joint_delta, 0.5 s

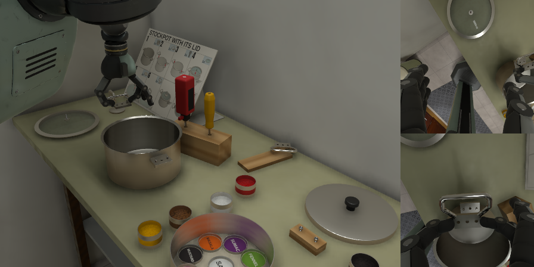R joints 104 -8 -129 79 -51 20 -141, 530 56 150, 0 0 -100, 77 -64 0, 39, tips 0 -29 130, 23 78 145, 0 27 131, -23 78 145. L joints 126 47 -125 125 -71 15 -83, 441 249 293, 0 1 -100, 41 -91 -1, 126, tips 0 76 145, 23 -74 147, 0 -74 147, -23 -74 147. Torso joints 886. Base. Camera -328 -488 588, 83 30 -47, 34 -94 0

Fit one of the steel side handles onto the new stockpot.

R474498483482514488490485t500509496i500500500m500485494r500500500 B500500500
